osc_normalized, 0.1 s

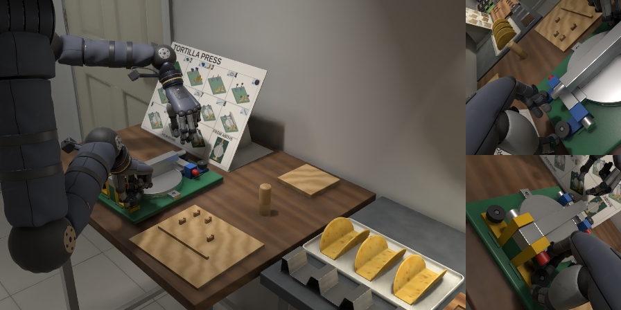R 325 -51 46, 0 0 -100, 87 49 0, 18, tips 15 30 124, 23 63 125, 6 64 125, -10 40 63, -21 39 57. L 565 68 98, 0 0 -100, 10 99 0, 32, tips 16 -23 125, 23 -70 126, 6 -70 125, -10 -40 66, -22 -39 60. Base. Camera -185 -988 699, 59 66 -46, 75 -66 0

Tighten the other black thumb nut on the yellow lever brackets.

[-0.002, -0.005, 0.000, 0.000, 0.000, -0.208, 0.93, 0.000, 0.000, 0.000, 0.000, 0.000, 0.000, 0.000, 0.000, 0.000, 0.000, 0.000, 0.000, 0.000, 0.000, 0.000, 0.000, 0.000, 0.000, 0.000, 0.000, 0.000, 0.35, 0.000, 0.000, 0.000, 0.000, 0.000, 0.000, 0.000, 0.000, 0.000, 0.000, 0.000, 0.000, 0.000, 0.000, 0.000, 0.000, 0.000, 0.000]
